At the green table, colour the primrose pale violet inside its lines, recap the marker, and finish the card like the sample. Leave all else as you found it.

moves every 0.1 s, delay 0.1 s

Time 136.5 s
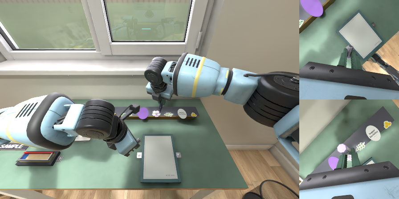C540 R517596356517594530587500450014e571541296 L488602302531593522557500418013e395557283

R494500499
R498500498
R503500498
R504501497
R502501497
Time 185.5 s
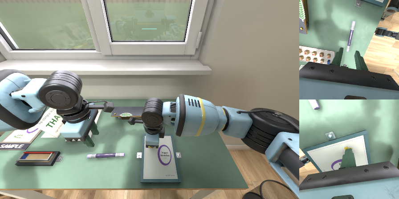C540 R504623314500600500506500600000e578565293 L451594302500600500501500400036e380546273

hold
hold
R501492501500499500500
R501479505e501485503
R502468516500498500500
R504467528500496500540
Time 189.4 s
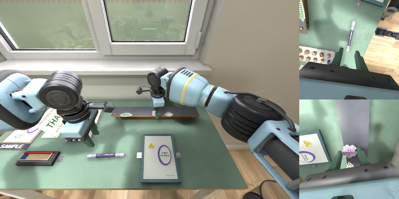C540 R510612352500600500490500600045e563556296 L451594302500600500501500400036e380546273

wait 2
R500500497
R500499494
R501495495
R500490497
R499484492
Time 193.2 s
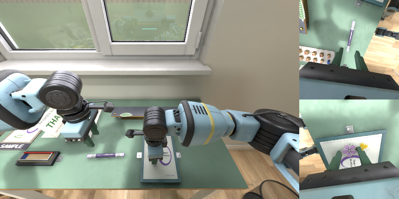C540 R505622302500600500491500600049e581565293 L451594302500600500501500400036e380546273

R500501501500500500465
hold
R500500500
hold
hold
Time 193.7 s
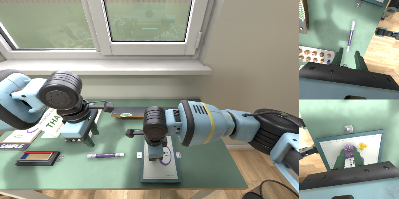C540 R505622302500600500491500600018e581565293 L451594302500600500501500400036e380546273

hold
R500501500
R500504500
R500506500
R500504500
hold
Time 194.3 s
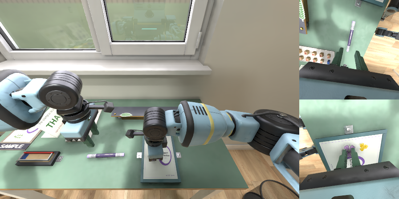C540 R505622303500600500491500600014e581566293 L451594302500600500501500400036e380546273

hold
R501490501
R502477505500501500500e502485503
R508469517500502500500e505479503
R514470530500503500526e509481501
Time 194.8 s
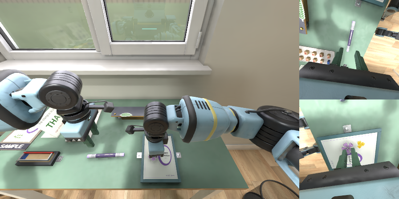C540 R506616304500600500492500600014e582563293 L451594302500600500501500400036e380546273

R519478540500503500500e509485500
R521487545500503500500
R522492547500503500500
R522492547500503499500
R523492547500503499500
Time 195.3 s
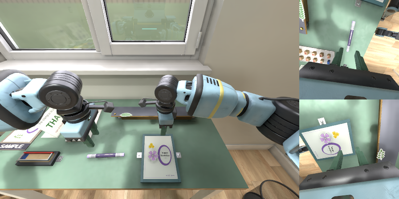C540 R517607327500600500497500600040e586556293 L451594302500600500501500400036e380546273

R522493547501503500500
R521496544501503500500
R518499539501503500500e488492504
R511503526e491496502
R505506511501501499500
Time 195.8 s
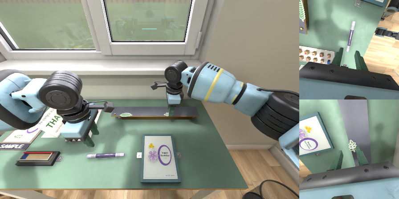C540 R528604349500600499503501600040e582553294 L451594302500600500501500400036e380546273

R501506503
R500503501
hold
hold
hold
R499508500503500501500
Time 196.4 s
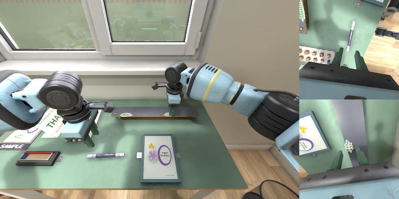C540 R528606351500600500503500600040e580553295 L451594302500600500501500400036e380546273

R499516500505500501500
R500518500
R500513500
R499507500
hold
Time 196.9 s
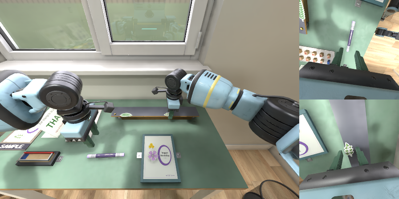C540 R528612351500600505504495600040e582557294 L451594302500600500501500400036e380546273

R499503500500500500500
hold
hold
hold
R499503500500500500497
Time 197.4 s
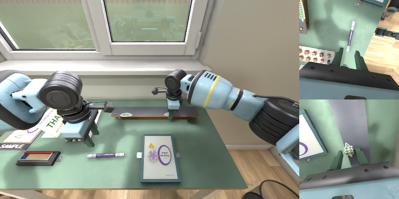C540 R528613351500600505504495600040e582557294 L451594302500600500501500400036e380546273

hold
R499503499499500500497
hold
R499503498499500500497
hold
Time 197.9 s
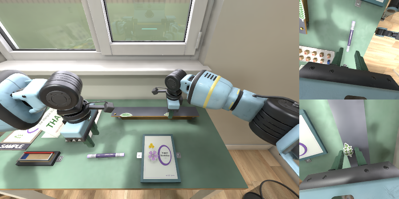C540 R528613352500600506504494600033e582557294 L451594302500600500501500400036e380546273

R499503498499499500497
hold
R500503498499500500497
hold
R500503499498500500497
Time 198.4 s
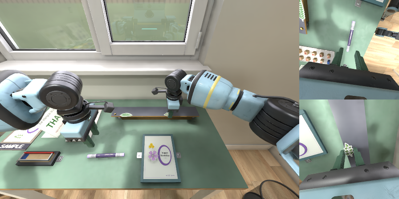C540 R528612352500600506504494600028e583557294 L451594302500600500501500400036e380546273

hold
hold
hold
R500503493500500500497
R500503487501500500500
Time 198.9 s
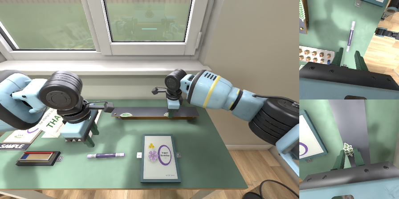C540 R528612351500600505504495600027e582557294 L451594302500600500501500400036e380546273

R500504489507500499500
R500504494512500499500
R500499497509500500500e512498497
R500493497502500500500
R499489494492500500500
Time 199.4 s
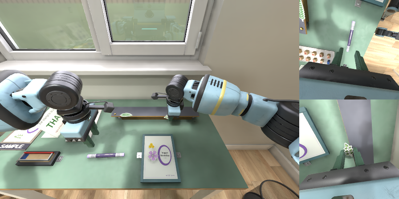C540 R528612347501598519504481598027e589557292 L451594302500600500501500400036e380546273

R496489486485500501500
R491493470486500501500
R486496455492500500500e506499498
R484500446497500500500e510501497
R483502444e508504497
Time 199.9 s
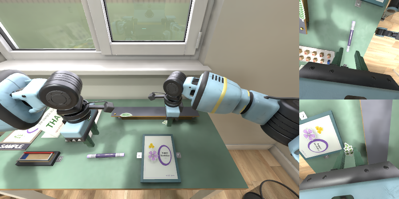C540 R523608332500600501503499600027e589556292 L451594302500600500501500400036e380546273

R482505444e504506498
R481504444e500506499
R482504444e497508500
R482506445e491507502
R484514452
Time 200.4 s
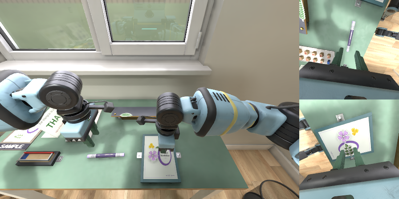C540 R514611302500600501504499600027e590558292 L451594302500600500501500400036e380546273

R487521462
R493520478499500501500
R498514492
R500507499
R500503500
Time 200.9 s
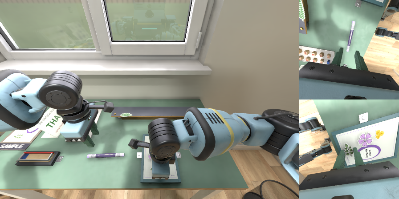C540 R509619288500600500504500600027e586565292 L451594302500600500501500400036e380546273

hold
hold
R502505500500503500500
R504510500500505499500
R504510500500504499500
R501507500
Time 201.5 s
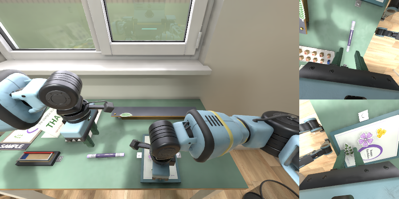C540 R510621289500600500507500600027e587566291 L451594302500600500501500400036e380546273

R500504500
R500501500500500500505
R500500500
hold
R500497500
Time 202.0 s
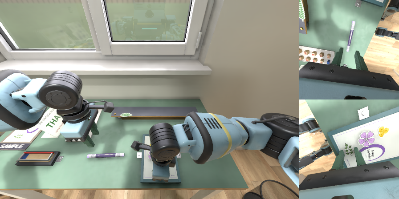C540 R510623289501600500509500600032e587567291 L451594302500600500501500400036e380546273

R500494500
hold
R500500500
R500501500500500500468
hold
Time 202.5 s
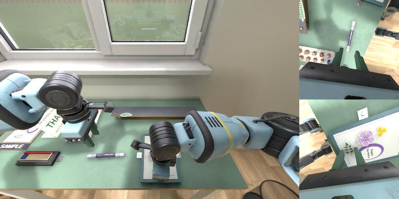C540 R510622289501600500509500600032e587567291 L451594302500600500501500400036e380546273

hold
hold
hold
hold
R500501500
R500504500
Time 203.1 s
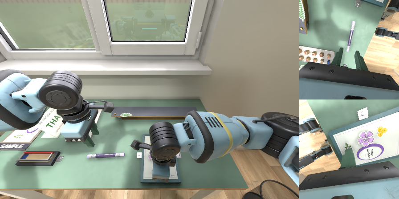C540 R510622289500600500509500600000e587567291 L451594302500600500501500400036e380546273

R500506500
R500504500
R500503500
hold
hold
R500490500 L504503513500499500500
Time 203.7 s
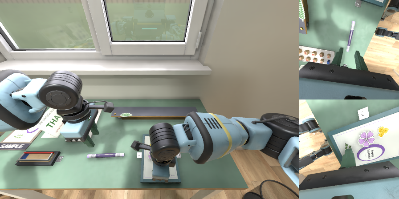C540 R510623289500600500509500600000e587567291 L451594302500600500501500400036e380546273

R501475501 L510505526
R508462504 L515508538500499500500e524501520
R518458506499500500536e518473499 L517510545500499500500e528501522
R531465510 L518510549500498500500e533502523
R541475514500500500500 L519510549
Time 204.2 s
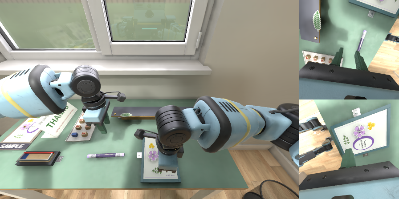C540 R516607290500600500509500600000e591560291 L458598320500600499503499400036e389547280

R548483516 L519511549501498500500
R549485516 L519511549
R549487516 L517512545501499500500
R548487516 L515514539501499500500
R546488515e532490474 L509513525
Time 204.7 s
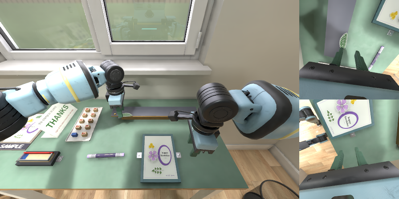C540 R541598299500600500509500600036e613553281 L467604345500600499506499400036e410550291

R540489514e526490477 L504510511
R528492509 L500506504
R515496505
R506499503
R502500501
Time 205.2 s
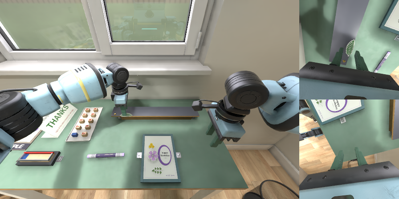C540 R557594304500600500509500600036e625550270 L469608350500600500506500400036e417552293

hold
hold
hold
L501508499503500501500
L501515498506500501500
L500516498e494504498
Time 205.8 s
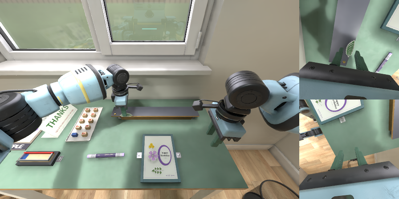C540 R557594304500600500509500600036e625550270 L469610350499600503507503400036e416553293

L500512499
L500506500
L500503500
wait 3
L500503500500500500497
hold
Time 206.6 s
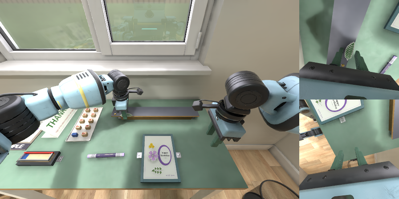C540 R557594304500600500509500600036e625550270 L469614349500600506507506400036e415554292

L500503499499500500497
hold
L500503499499500500497
hold
L500503498499500501497
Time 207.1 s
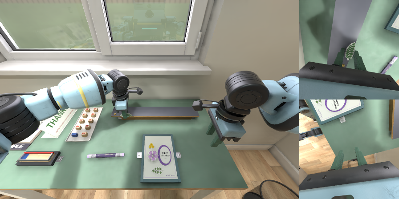C540 R557594304500600500509500600036e625550270 L469613350500600506507506400028e415554292

hold
L500503498499501500497
hold
hold
hold
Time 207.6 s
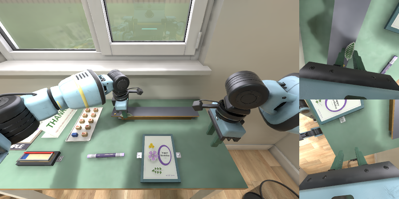C540 R557594304500600500509500600036e625550270 L469613350500600506506506400024e414554292

L500503494499500500497
L501503489500500501500
L500504491507500501500
L500504496513500501500
L500499497510500501500
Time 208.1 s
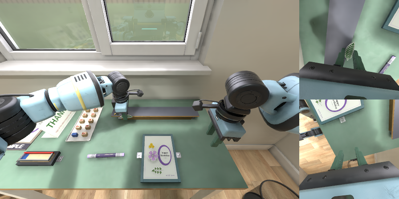C540 R557594304500600500509500600036e625550270 L470614347499599511506511401024e411554291

L500493497502500500500
L502489497493500500500
L506490493486500499500
L519493485486500499500
L531496479490499499500e522497507
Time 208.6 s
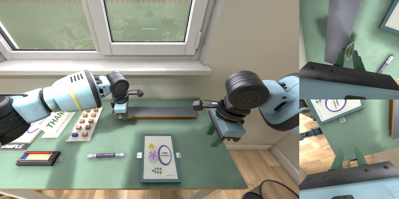C540 R557594304500600500509500600036e625550270 L471610344499600509506509401024e411553291

L539499476
L542502475
L543504474
L542504474
L542505474e528502504
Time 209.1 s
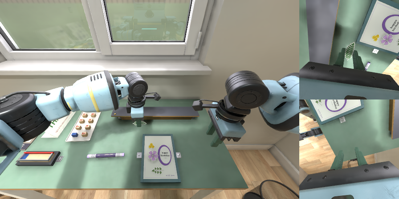C540 R557594304500600500509500600036e625550270 L491610332500600500507500400024e423554294

L541507475e529502503
L535514479e526507501
L526521484
L514520491
R500500500 L505513497
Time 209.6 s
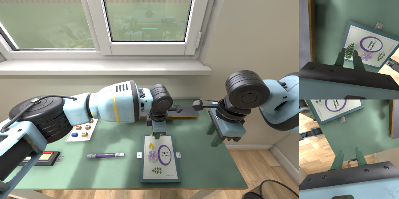C540 R557594304500600500509500600036e625550270 L510616320500600500507500400024e437557295

L501506500
L500503500
hold
hold
hold
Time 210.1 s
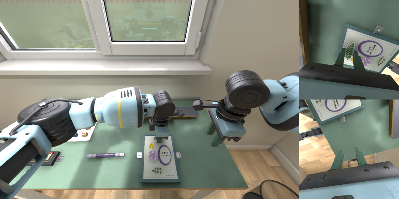C540 R557593304500600500509500600036e625550270 L511620319500600500507500400024e438559295

L498504500499499500497
L497509500
L498509500500499500500
L499506500
L500503500
L500502500500500500504
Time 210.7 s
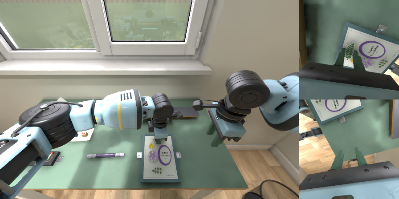C540 R557593304500600500509500600036e625550270 L511623319500600500509500400024e438561295

hold
L500500500
L500497500
L500494500
L500496501
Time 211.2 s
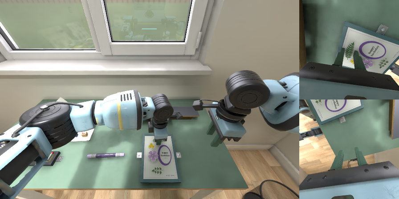C540 R557593304500600500509500600036e625550270 L511623319500600500509500400028e438561295

L500500501
L500502500
hold
hold
L500500500500500500472
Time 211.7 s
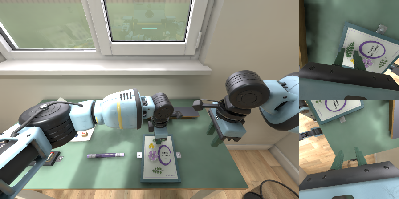C540 R557593304500600500509500600036e625550270 L511623319500600500509500400028e438561295

hold
hold
hold
hold
L500503500
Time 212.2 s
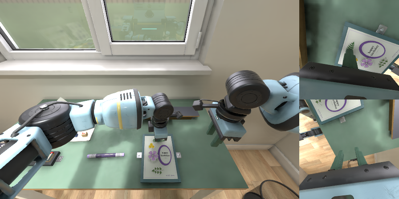C540 R557593304500600500509500600036e625550270 L511623319500600500509500400000e438561295

L500506500
L500505500
hold
hold
L499490501500499500500
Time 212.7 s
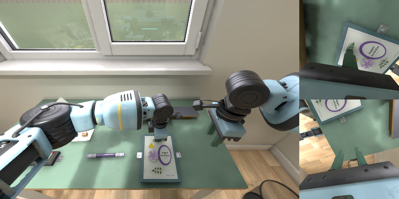C540 R557593304500600500509500600036e625550270 L511624319500600500509500400000e438561295

L495477503500497500500
L484469509500492500500e485481502
L472470515500488500523e477481501
L463478521500486500500e471487499
L458488524500485500500e469492497
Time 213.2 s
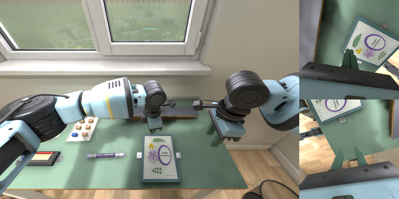C540 R557594304500600500509500600036e625550270 L502611324500600500522500402007e432555295

L455492526500484500500
L455493526500485500500
L456494525500485500500
L455494526500485500500
L455493526500485500500
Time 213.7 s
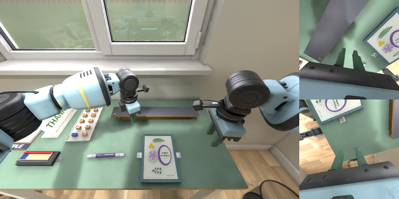C540 R557594304500600500509500600036e625550270 L478607338500600500549500413023e417552293

L456494525500485500500e483494495
L458497523500485500500e486494496
L463500520500486501500
L477504513500491501500
L490506506
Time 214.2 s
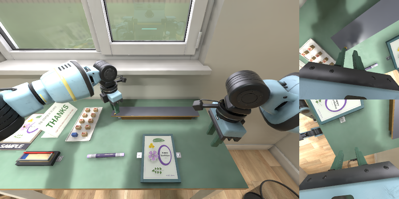C540 R557593304500600500509500600036e625550270 L457605350500600500570500429023e408550290

L497505502
L499502501
hold
hold
L499509499
L498516498
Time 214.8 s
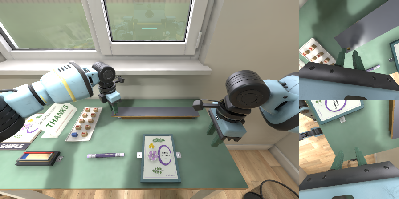C540 R557593304500600500509500600036e625550270 L455607351500600500571500429023e408551290

L498517499
L500513500
L501507500
hold
L500504500
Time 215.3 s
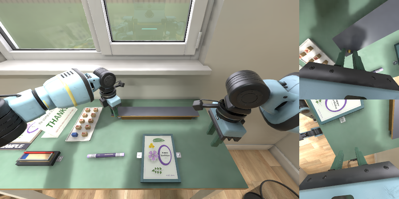C540 R557593304500600500509500600036e625550270 L455613350500600500571500429023e407554290

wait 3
L501504500500500500497
hold
L500504500
L500504501500500500497
hold
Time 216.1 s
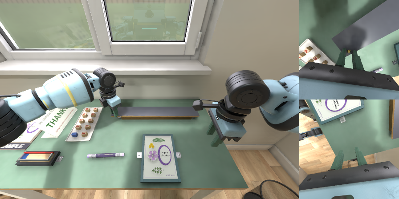C540 R557593304500600500509500600036e625550270 L455613350500600500571500429020e407555290

L499504501501499501497
hold
L499504501500500500497
hold
L499504502500500500497
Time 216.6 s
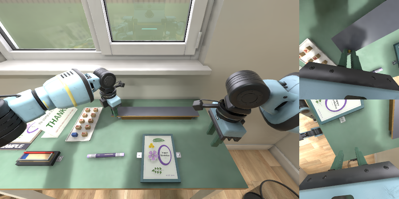C540 R557593304500600500509500600036e625550270 L455613350500600500571500429012e407555290

hold
hold
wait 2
L501504499501500501497
L502503497
L503499497500500500500
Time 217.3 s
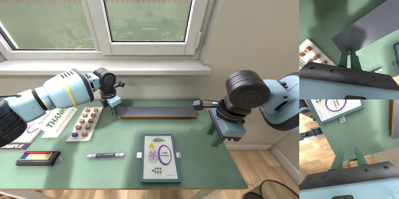C540 R557593304500600500509500600036e625550270 L455613350500600500571500429011e407555290

L503494496
L507485493
L512480488
L523486478e499491500
L533496468
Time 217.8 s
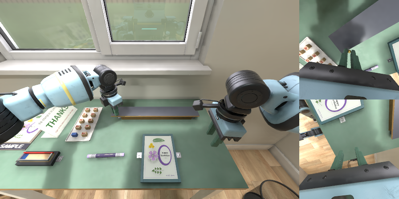C540 R557593304500600500509500600036e625550270 L458607347500600500571500429011e406552289

L538501463
L539503463
L538504463
L538505463
L538505463e519501506
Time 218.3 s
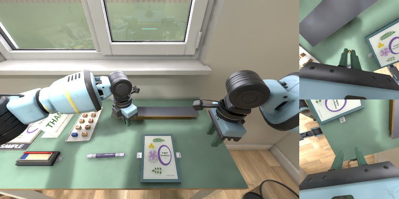C540 R557593304500600500509500600036e625550270 L477607328500600501571501429011e410553291

L539505463
L539504463
L537507463
L531515469
L524522476
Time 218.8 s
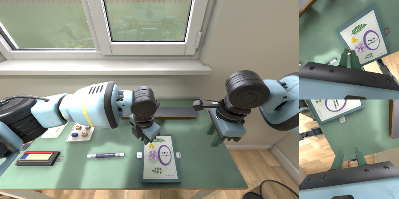C540 R557593304500600500509500600036e625550270 L498610308499600500571501429011e422555294

L514520486
L505513495
L500507500500499499500
hold
hold
